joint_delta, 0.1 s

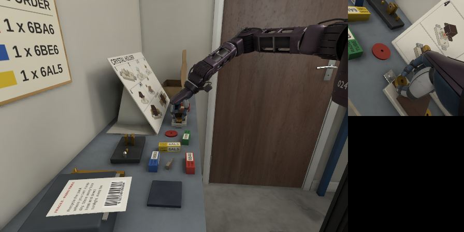R joints 96 55 -119 100 61 -35 46, 546 -220 32, 0 0 -100, 96 30 0, 8, tips 13 24 104, 17 54 105, 5 36 57, -8 33 51, -18 33 46. Torso joints 662. Base. Camera 511 456 310, 7 -93 -37, -100 -8 0

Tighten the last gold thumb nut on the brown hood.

R474481538537373359764492t504524490i499478490m500500498r500500498l500500498 B500500500
